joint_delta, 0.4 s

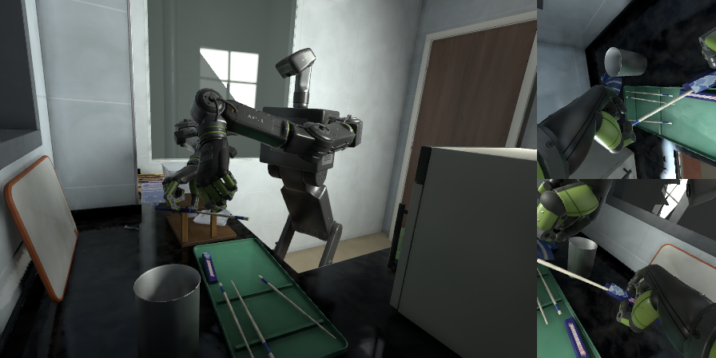R joints 81 21 -92 89 27 -56 92, 626 20 963, 31 30 -90, 95 -1 32, 8, tips 18 30 107, 18 62 108, 6 45 62, -11 42 56, -22 41 51. L joints 84 6 -60 45 32 -110 30, 615 173 1022, -44 36 -82, -89 -31 34, 7, tips 18 -31 107, 18 -63 108, 7 -43 74, -10 -40 66, -22 -40 59. Torso joints 422. Base. Camera 1029 553 1214, -80 -55 -23, -58 81 7

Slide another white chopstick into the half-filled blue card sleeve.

R500500500500501500500492t500505497i501493496m500500500r500500500l500500500 L497598511582519487461501t500499500i500500500m500500500r500500500l500500500 B500500500
